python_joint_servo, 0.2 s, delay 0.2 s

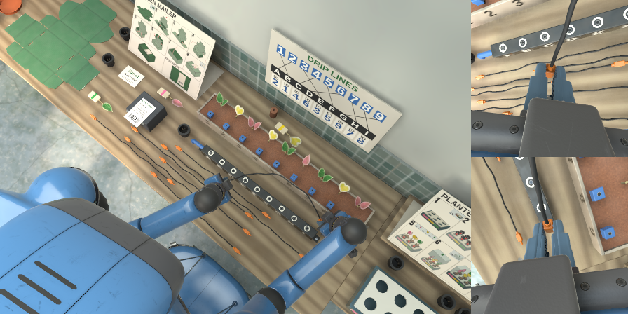R joints 10 15 97 20 -107 -83, 538 -227 201, 12 30 -94, 98 -19 6, 11. L joints -29 -12 123 -22 -86 0, 434 119 193, 52 15 -84, -33 -88 -36, 11. Torso joints 802. Base. Camera 151 -167 1510, 27 23 -94, 64 -77 0
right.servo_j([0.182, 0.264, 1.698, 0.344, -1.876, -1.454])
right.gripper.move(0.011)
left.servo_j([-0.498, -0.210, 2.141, -0.388, -1.505, -0.004])
left.gripper.move(0.011)
torso.move(0.802)
base.move(0.000, 0.000, 0.000)

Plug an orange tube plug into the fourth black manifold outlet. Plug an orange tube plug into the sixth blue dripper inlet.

right.servo_j([0.084, 0.393, 1.347, 0.602, -1.610, -1.376])
right.gripper.move(0.000)
left.servo_j([-0.525, -0.197, 1.896, -0.571, -1.127, 0.544])
left.gripper.move(0.000)
